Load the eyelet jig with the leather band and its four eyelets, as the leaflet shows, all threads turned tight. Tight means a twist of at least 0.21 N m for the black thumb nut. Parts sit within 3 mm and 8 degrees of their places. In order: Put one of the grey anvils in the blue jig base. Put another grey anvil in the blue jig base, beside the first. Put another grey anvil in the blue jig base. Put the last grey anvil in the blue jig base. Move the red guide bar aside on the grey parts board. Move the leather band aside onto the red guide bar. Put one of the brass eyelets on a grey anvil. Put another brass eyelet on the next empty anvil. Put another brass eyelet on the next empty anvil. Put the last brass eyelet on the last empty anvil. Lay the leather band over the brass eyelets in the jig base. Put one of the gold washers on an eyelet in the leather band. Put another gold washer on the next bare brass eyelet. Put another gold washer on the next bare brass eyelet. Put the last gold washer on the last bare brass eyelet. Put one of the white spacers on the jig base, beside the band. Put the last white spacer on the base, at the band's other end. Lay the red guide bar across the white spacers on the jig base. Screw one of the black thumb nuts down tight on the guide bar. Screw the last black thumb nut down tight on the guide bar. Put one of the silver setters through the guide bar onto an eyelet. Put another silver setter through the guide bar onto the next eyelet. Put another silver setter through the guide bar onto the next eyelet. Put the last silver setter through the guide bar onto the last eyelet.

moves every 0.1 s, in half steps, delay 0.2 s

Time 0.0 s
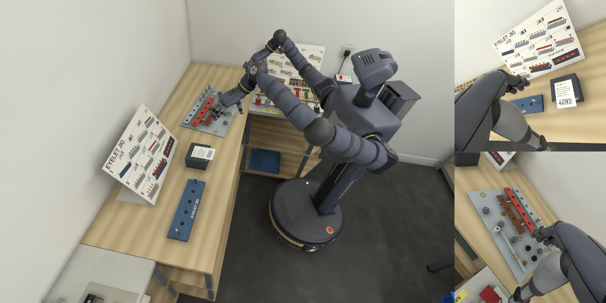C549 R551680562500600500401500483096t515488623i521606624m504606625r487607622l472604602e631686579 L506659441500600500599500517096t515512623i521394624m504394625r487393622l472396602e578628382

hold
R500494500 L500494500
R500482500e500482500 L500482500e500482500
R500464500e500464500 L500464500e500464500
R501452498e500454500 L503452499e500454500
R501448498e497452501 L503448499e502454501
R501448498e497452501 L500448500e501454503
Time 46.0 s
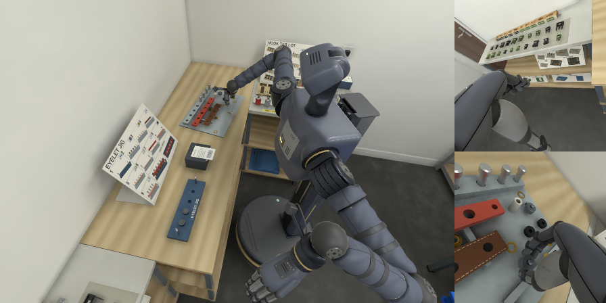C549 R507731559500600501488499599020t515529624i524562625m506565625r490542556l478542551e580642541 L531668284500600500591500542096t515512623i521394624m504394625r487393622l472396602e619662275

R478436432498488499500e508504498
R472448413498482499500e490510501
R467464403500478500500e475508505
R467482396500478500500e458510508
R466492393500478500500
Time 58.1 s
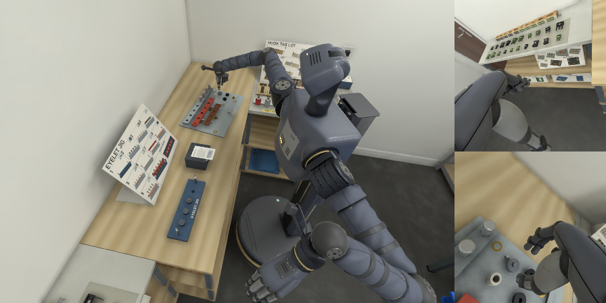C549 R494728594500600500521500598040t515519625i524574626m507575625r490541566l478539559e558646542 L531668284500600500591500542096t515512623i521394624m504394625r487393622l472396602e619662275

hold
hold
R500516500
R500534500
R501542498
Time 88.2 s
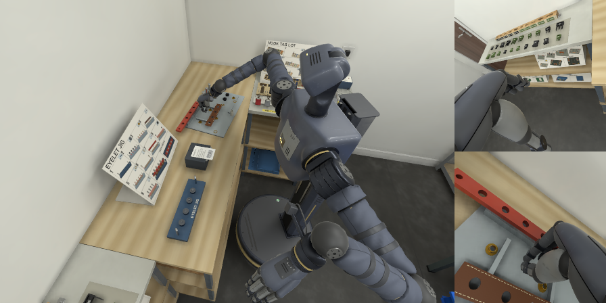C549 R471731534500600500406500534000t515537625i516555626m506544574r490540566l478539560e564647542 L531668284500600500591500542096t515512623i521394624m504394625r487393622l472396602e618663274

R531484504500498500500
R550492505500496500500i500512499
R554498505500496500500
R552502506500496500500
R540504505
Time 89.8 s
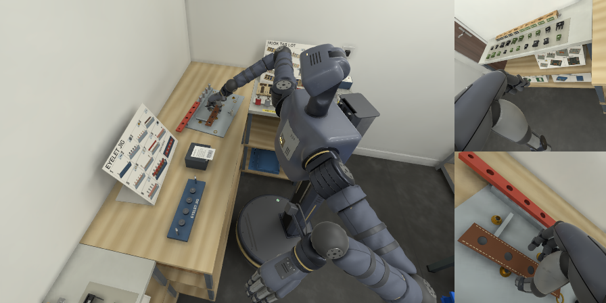C549 R486736536500600500405500530031t515515625i516578626m506544574r490540566l478539560e577645542 L531668284500600500591500542096t515512623i521394624m504394625r487393622l472396602e619662275

R500522500
hold
R500502500
hold
hold
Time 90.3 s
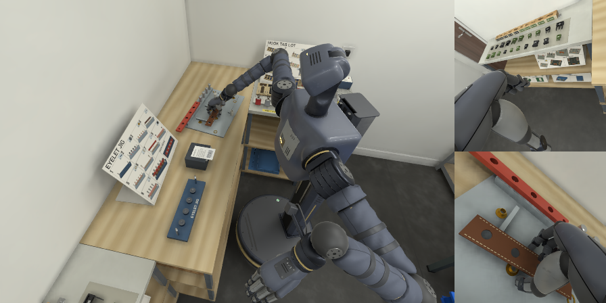C549 R486740536500600500405500531031t515515625i516578626m506544574r490540566l478539560e575647542 L531668284500600500591500542096t515512623i521394624m504394625r487393622l472396602e619662274

Rt500507500i499494500
hold
Ri500493500
Rt500501500i500497500
Rt500505499i501492498m500500499l500500499
Rt500510498i501488497m500500497r500501498l500500497
Rt501514497i502485497r500500497l501500497
Rt501515497i501487497m500500497
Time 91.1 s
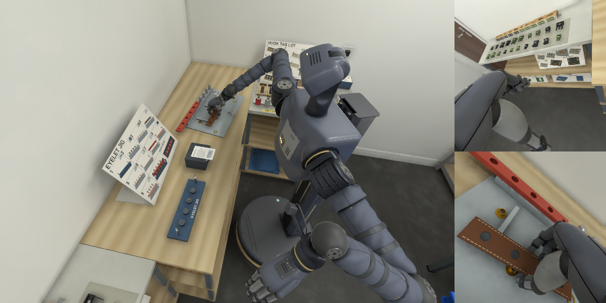C549 R486740536500600500405500531024t515519625i515572626m506543574r490540566l478539559e575647542 L531668284500600500591500542096t515512623i521394624m504394625r487393622l472396602e619662275

Rt501509498i501491498m500500497r500500497l501501498
Rt500507499i500494499m500500497r500500497l501500498
Rm500500497l500500498
Rt500504499i500498500m500500499l500500499
Rt500500499i500501500m500500501r500500501l500500501
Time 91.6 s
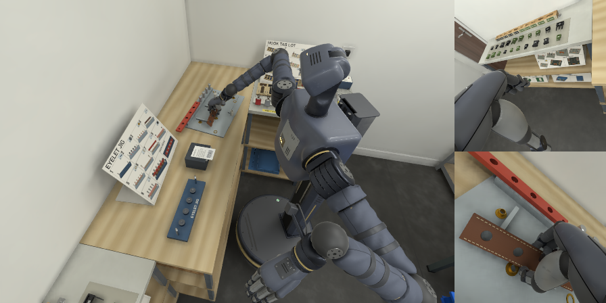C549 R486740536500600500405500530005t515531623i517558623m506544568r491540561l479540555e575646542 L531668284500600500591500542096t515512623i521394624m504394625r487393622l472396602e619662275

Rt500498500i500503500m500500502
Rt500497500i500504500
Rt500496500i500505500
Rt500493501i500508501m500500501r500500501l500500501
Rt500488501i499513502m500500503r500500502l500500502
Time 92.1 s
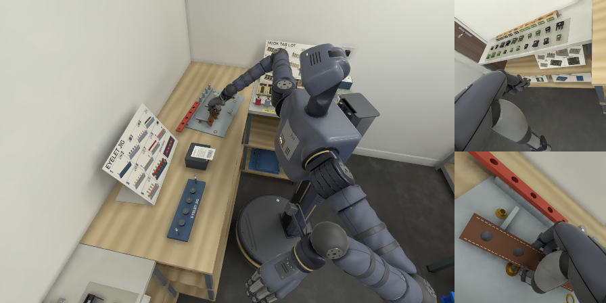C549 R486740536500600500405500531009t515529623i517561623m506544569r491540562l479540556e575646542 L531668284500600500591500542096t515512623i521394624m504394625r487393622l472396602e619662274

Ri499512502m500500502
Rt500493501i499509501m500500503r500500502l500500502
Rt500497501i499505501m500500502r499500502
Rm500500502
Rt500499500i500502500l500499501
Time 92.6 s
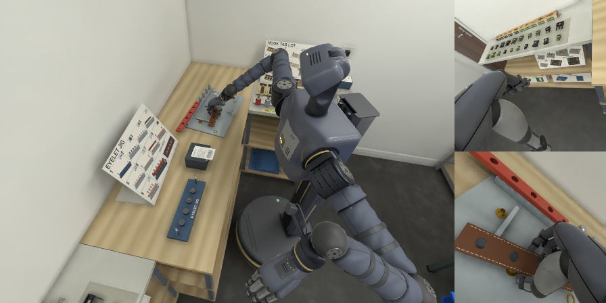C549 R486740536500600500405500531029t515516624i516576625m506544572r491540564l479540558e575647542 L531668284500600500591500542096t515512623i521394624m504394625r487393622l472396602e619662275

Rm500500501r500500501
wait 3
R500486500
R500472500
R503462499
R501458498
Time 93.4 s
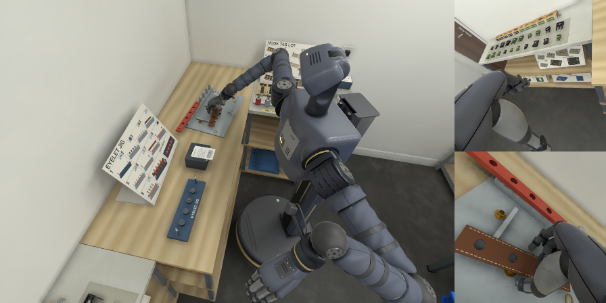C549 R486737536500600500405500530031t515515624i515579625m506544574r490540566l478539559e576646542 L531668284500600500591500542096t515512623i521394624m504394625r487393622l472396602e619662275

R500464500
R500472500
R500484500
hold
hold
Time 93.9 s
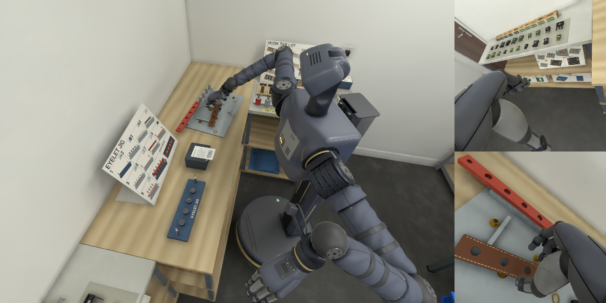C549 R486729536500600500405500531031t515515624i515579625m506544574r490540566l478539559e580643541 L531668284500600500591500542096t515512623i521394624m504394625r487393622l472396602e619662275

hold
R502516501500494500500
R503534499500486500500
R503542499500482500500
R502542501500482500500
R502534501500486500500
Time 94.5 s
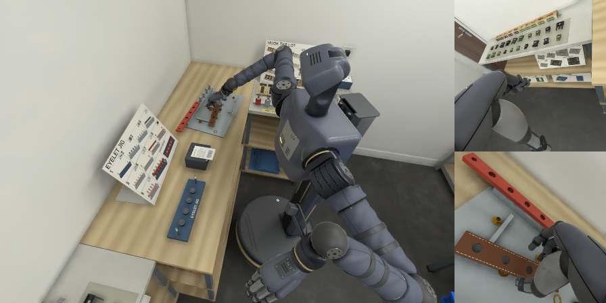C549 R487734536500600500403500524031t515515624i515579625m506544574r490540566l478539559e577643541 L531668284500600500591500542096t515512623i521394624m504394625r487393622l472396602e619662275

R501524498500490500500
R501512498
hold
hold
hold
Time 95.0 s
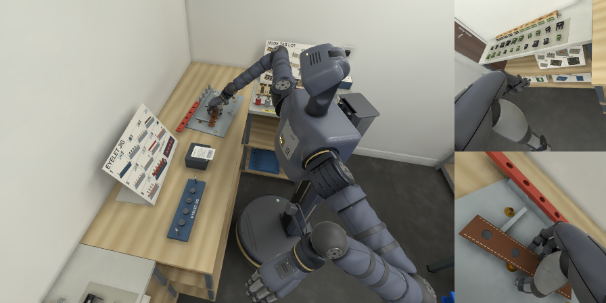C549 R487740536500600500401500515031t515515624i515579625m506544574r490540566l478539559e574643542 L531668284500600500591500542096t515512623i521394624m504394625r487393622l472396602e619662275

Rt500505500i500495500
hold
Rt500505500i500495500
Rt500504500i500495500
Rt500499500i499500500
Rt500504499i500495499m500500499r500501499
Rt501509498i501491498m500500497r500500497l501501498
Rt501513498i502488498
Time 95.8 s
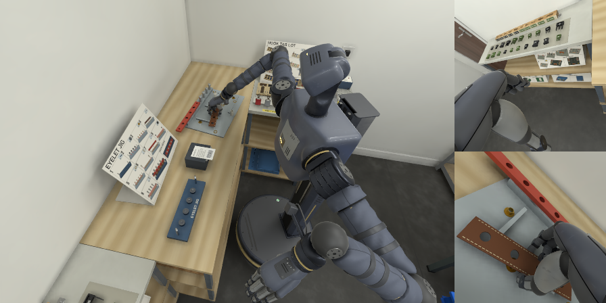C549 R487740536500600500401500515025t515519624i515574626m506544574r490540566l478539559e574643542 L531668284500600500591500542096t515512623i521394624m504394625r487393622l472396602e619662275

Rm500500497r500500497l501501497
Rt500513498i501488498m500500497r500500497
Rm500500497r500500497l500500498
Rt501512498m500500497r500500497l500500498
Ri501487498m500500497r500500497l500500498
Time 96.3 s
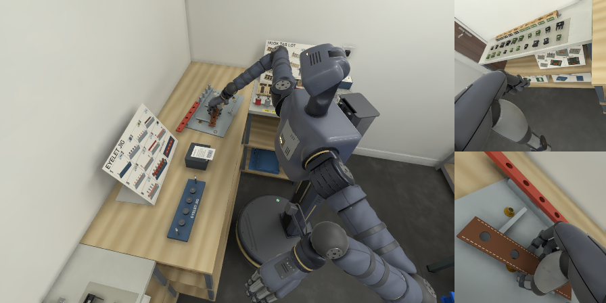C549 R487740536500600500401500515022t515521624i515573625m506544569r490540561l479540556e574643542 L531668284500600500591500542096t515512623i521394624m504394625r487393622l472396602e619662275

R500498500
R500492500m500500497r500501498l500501498
R500484500
R500472500e518494498
R489462498m500501498r500501498l500501498
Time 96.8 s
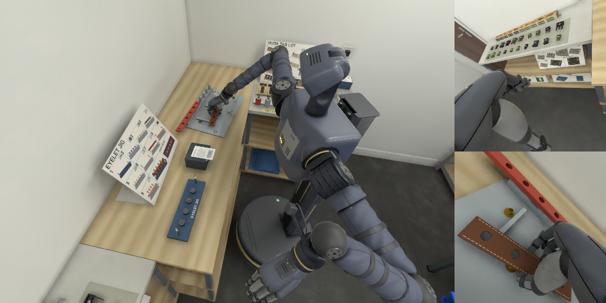C549 R487739536500600500401500515023t515521624i515573626m506544565r490540558l478541553e574643542 L531668284500600500591500542096t515512623i521394624m504394625r487393622l472396602e619662275

R475456495500502500500
R454460493500506500500
R433468489500510500500t500512498r499502499
R418480486500512500500
R407490484500514500500
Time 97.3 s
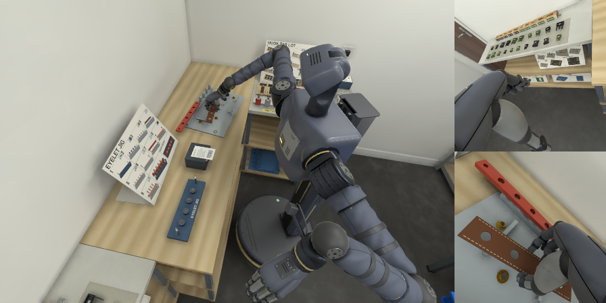C549 R478728534500600500402500519023t515521624i515572626m506545563r490542556l478542551e572643542 L531668284500600500591500542096t515512623i521394624m504394625r487393622l472396602e618663274

R406496482500514500500
R410500483502514501500
R422506486502512501500
R433508489502510501500
R449514490
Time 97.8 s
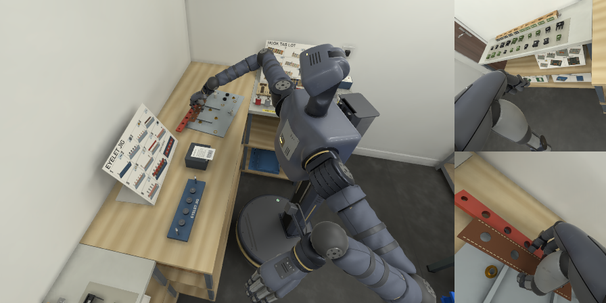C549 R454728530500600500405500531023t515520624i515572626m506545563r490543556l478542551e550649541 L531668284500600500591500542096t515512623i521394624m504394625r487393622l472396602e618663274

R466520494500502500500
R481518497500502500500
hold
hold
hold
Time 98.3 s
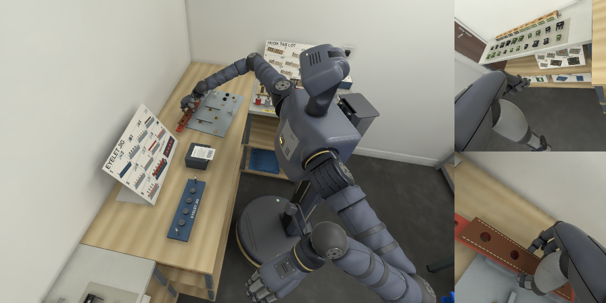C549 R445732528501600500406501534023t514520624i515572626m506545563r490543556l478542551e541652538 L531668284500600500591500542096t515512623i521394624m504394625r487393622l472396602e618663274

R500500500
hold
R497510501499498502500
R498518503498498503500
R498520503
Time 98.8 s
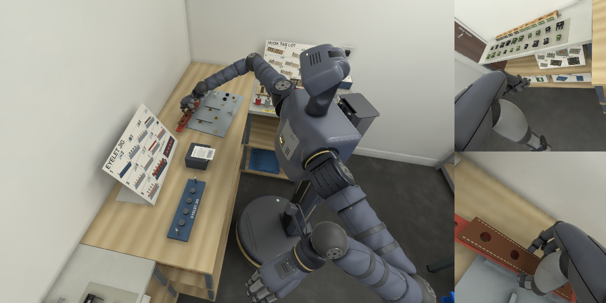C549 R445732528500600500406500534023t514520624i515572626m506545563r490543556l478542551e541652538 L531668284500600500591500542096t515512623i521394624m504394625r487393622l472396602e618663274

R499514502499498502500
R500508500
hold
hold
Rt501509498i502491498
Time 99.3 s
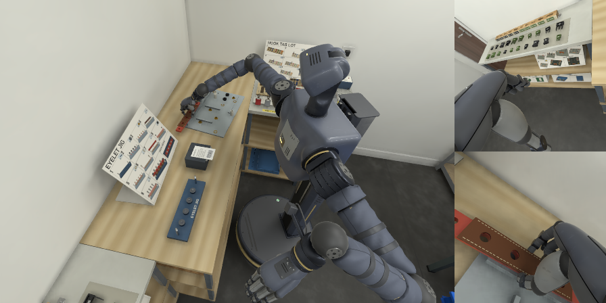C549 R445736529499600499405499532023t514520624i515572626m506545563r490543556l478542551e540653538 L531668284500600500591500542096t515512623i521394624m504394625r487393622l472396602e618663274

Rt500503500i500497500
Rt500499500i500501500
Rt500498500i500502500
Rt500497500i500503500
Rt500496500i500504500
Rt500495500i500506500m500499505r500498504l501498502
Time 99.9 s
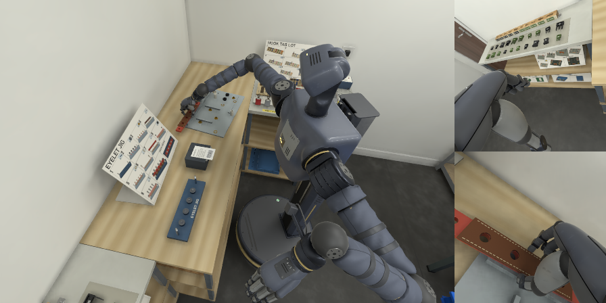C549 R445736529499600499405499532027t514518624i515575626m506545563r490543556l478542551e540653538 L531668284500600500591500542096t515512623i521394624m504394625r487393622l472396602e618663274

Rm500498507r500499504l500499503
Rm500498508r500498507l501498506
Rt501499500m500500506l500499504
Rm500501504r500500504l500500502
Rr500500502l500500502
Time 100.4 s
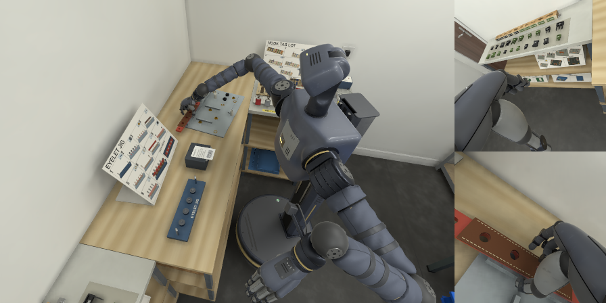C549 R445736529499600499405499532034t515513624i515581626m506543572r490541563l478539557e540653538 L531668284500600500591500542096t515512623i521394624m504394625r487393622l472396602e618663274

Rr500500502
Rm500500501r500500502
Rr500500502l501500501
R500498500l501500501
R500492500
R500476500l500500501
R500460500
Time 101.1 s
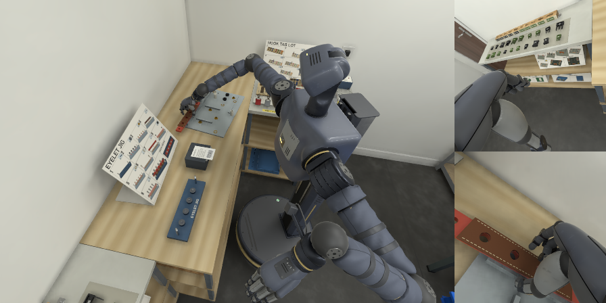C549 R445735529499600499405499532034t515513624i515581626m506544574r490541566l479539559e540653538 L531668284500600500591500542096t515512623i521394624m504394625r487393622l472396602e618663274

R500444500
R500434500
R500434500
R498444499
R500466500
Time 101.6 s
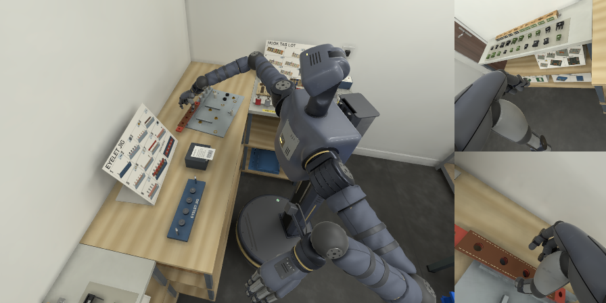C549 R445719529498600499405499532034t515513624i515581626m506544574r490541566l478539560e545650539 L531668284500600500591500542096t515512623i521394624m504394625r487393622l472396602e618663274

hold
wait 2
Ri500501500
Rt500494501i500507501
Rt500485501i500516500
Rt500479499i500521498
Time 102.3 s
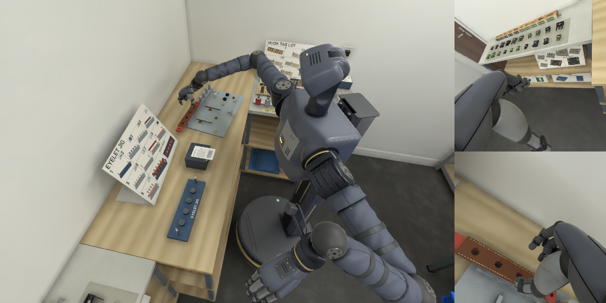C549 R445716529499600499405499532035t515513624i515581626m506544574r490541566l478539560e545649539 L531668284500600500591500542096t515512623i521394624m504394625r487393622l472396602e618663274

Rt500481498i500517497
hold
hold
hold
hold
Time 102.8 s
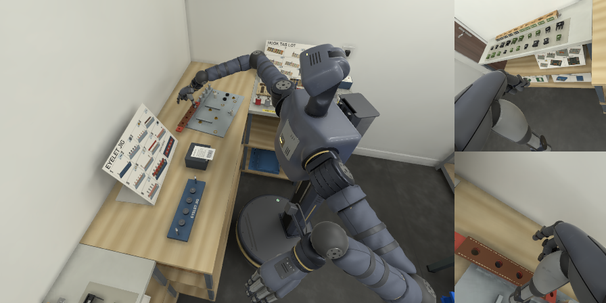C549 R445716529499600499405499532071t515488623i515605624m506544574r490541566l478539560e545649539 L531668284500600500591500542096t515512623i521394624m504394625r487393622l472396602e618663274

hold
R507486500t500509501i500489502
R521476502t500516501i500482497
R544480503500502500500t500515499i500484495
R569492505500504500500t500511494i500487487
R588498506500506500500t500511487i501488486e581492511 Le500502500
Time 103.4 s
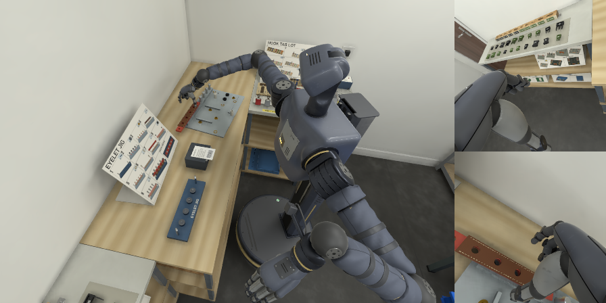C549 R451713529499600499406499533046t515504623i515586620m506544574r490541566l478539560e550648541 L531668284500600500591500542096t515512623i521394624m504394625r487393622l472396602e618663274

R599500507501508498500t501511484i502489489
R605506505501510498500t501511488i502490495
R609518506499510497500t501512494i501491499
R598536505499510497500t501510498i501495500e578492492
R579554505499508497500t500503499i500497500
